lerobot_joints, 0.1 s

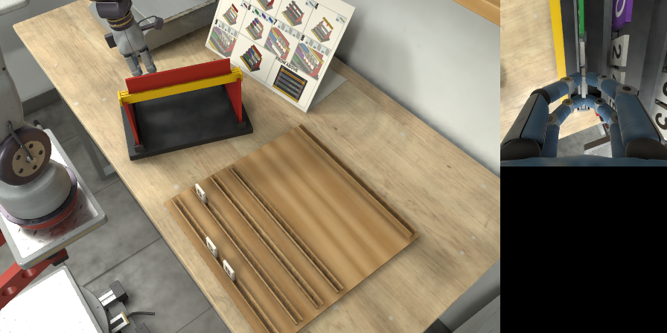R joints -24 7 132 -16 39 146, 649 118 129, 13 -13 -98, -35 -93 8, 1, tips 19 -8 146, 18 9 146, -18 6 145, -18 -5 145. Torso joints 413. Base. Camera 332 -745 900, 36 47 -80, 79 -61 0
{"j1.pos": -24.2, "j2.pos": 6.6, "j3.pos": 131.5, "j4.pos": -15.7, "j5.pos": 39.3, "j6.pos": 146.4, "grip.pos": 1, "thumb_x.pos": 18.7, "thumb_y.pos": -7.7, "thumb_z.pos": 146.1, "index_x.pos": 18.4, "index_y.pos": 9.0, "index_z.pos": 146.2, "middle_x.pos": -18.4, "middle_y.pos": 5.6, "middle_z.pos": 145.3, "ring_x.pos": -18.4, "ring_y.pos": -5.4, "ring_z.pos": 145.3, "t1.pos": 413.0, "forward.pos": 0.0, "left.pos": 0.0, "turn_left.pos": 0.0}

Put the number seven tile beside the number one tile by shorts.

{"j1.pos": -24.5, "j2.pos": 7.9, "j3.pos": 131.6, "j4.pos": -17.2, "j5.pos": 38.5, "j6.pos": 148.0, "grip.pos": 0, "thumb_x.pos": 18.6, "thumb_y.pos": 3.3, "thumb_z.pos": 140.8, "index_x.pos": 18.4, "index_y.pos": -7.1, "index_z.pos": 138.6, "middle_x.pos": -18.4, "middle_y.pos": -7.8, "middle_z.pos": 138.4, "ring_x.pos": -18.4, "ring_y.pos": 8.1, "ring_z.pos": 138.4, "t1.pos": 413.0, "forward.pos": 0.0, "left.pos": 0.0, "turn_left.pos": 0.0}
